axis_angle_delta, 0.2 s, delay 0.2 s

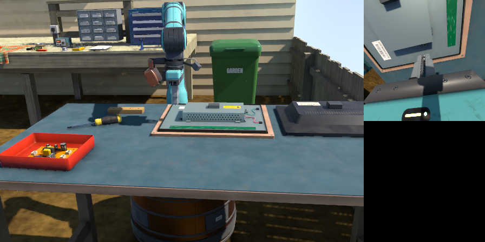R 483 56 938, 0 -1 -100, 100 -2 0, 7. Base. Camera 1706 240 1296, -93 -13 -33, -12 99 -4

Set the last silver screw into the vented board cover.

position: 0.6 1.1 -3.2; rotation: 0.85 -0.51 -0.15 0.5; gripper: 0.0
base: 0.0 0.0 0.0
